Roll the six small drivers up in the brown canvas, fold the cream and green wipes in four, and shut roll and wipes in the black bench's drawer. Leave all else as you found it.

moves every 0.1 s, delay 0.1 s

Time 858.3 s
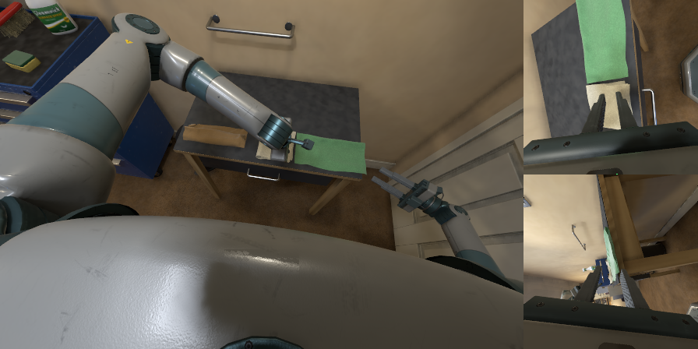C565 R612677331429509570487596474049e627631213 L519659354524590537486540410027e426564355

R499502492505523494503 L442478523488501500503
R497502493505522494500 L441479521489500500500
R495502494505522494503 L440480519490500500500
R494503495505522494500 L438481515492500500500e442472477
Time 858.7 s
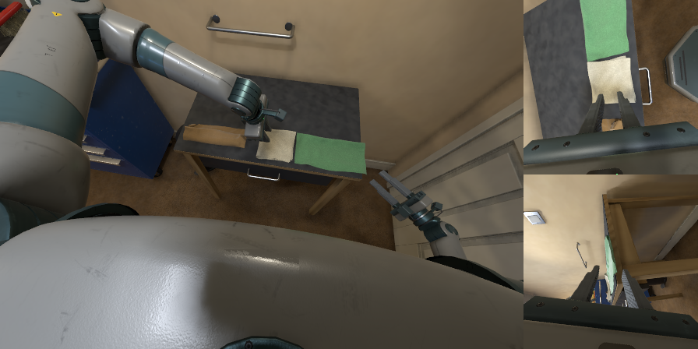C565 R612678329450509586488598482055e614636198 L500652362524594524485528405030e404552350

R493504495504523494500 L437482512494500499505e442477473
R492504496504523494500 L436484508e441481469
R491504496504523494504 L435485505498500499500e442485465
R491503496505522494500 L435486503499501499500e442487461
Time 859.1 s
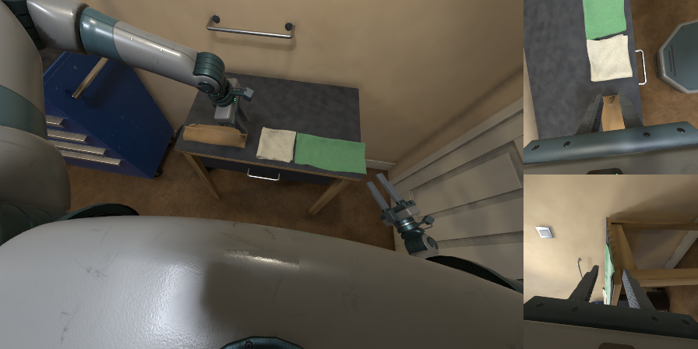C565 R610680327475508596491599490059e594643189 L479646366525595518485522403035e383545340

R491503496505522494500 L435486503499501498504
R491504496505522494500 L435487502
R492504496504522495503 L437487503500500498500
R493503496503519496500 L447489502
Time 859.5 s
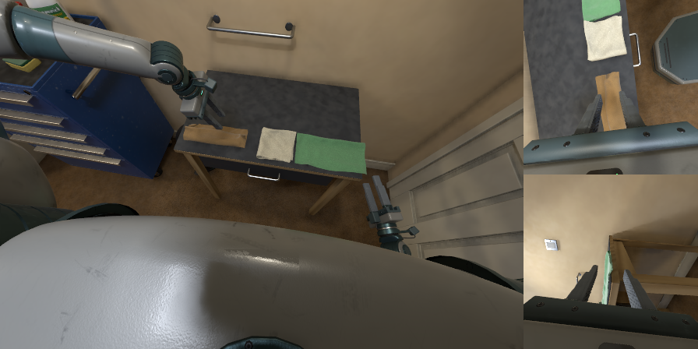C565 R607681326500503600496600497062e567649189 L457642367527595516485521403039e365543325

R495503496502514496500 L460491501500500499500
R497502497502508498500 L478495500
R500501499501504499500 L491497499
hold
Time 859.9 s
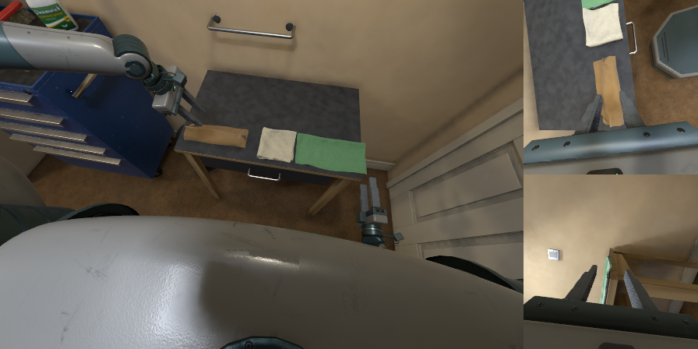C565 R606682326515500599500600500062e554650193 L445639368529594516485521403039e358543317

hold
L500499499
hold
hold
